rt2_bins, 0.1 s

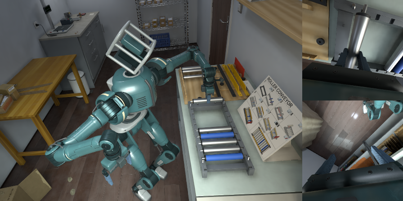R 279 -420 202, 0 0 -100, 0 100 0, 110. L 353 321 120, 0 1 -100, 59 -81 -1, 31. Base. Camera 770 -695 972, -53 59 -61, 79 60 -12

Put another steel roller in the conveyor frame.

0 128 128 128 128 128 128 0 141 111 128 128 128 128 255 128 128 128
